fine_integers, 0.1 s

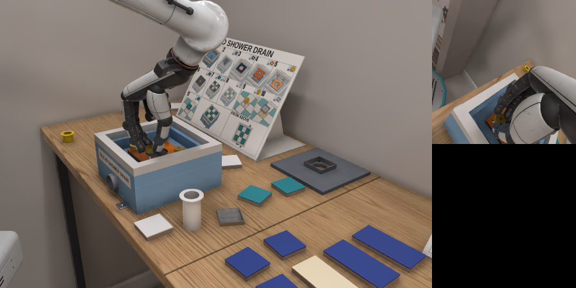R 342 -350 121, 0 -1 -100, 55 84 -1, 14, tips 22 46 176, 34 81 178, 9 82 178, -14 61 80, -31 60 72. Base. Camera -486 -464 492, 91 -4 -41, -3 -100 1
34205,-35007,12137,8936,30043,-167,1397,2172,4623,17627,3392,8139,17796,861,8161,17789,-1410,6071,7953,-3111,5968,7197,0,0,0

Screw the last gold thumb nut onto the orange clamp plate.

34095,-34987,11901,8540,30303,-74,22,2250,5700,17337,3282,7649,17630,896,7669,17605,-1426,6081,7939,-3038,5934,7223,3,2,0
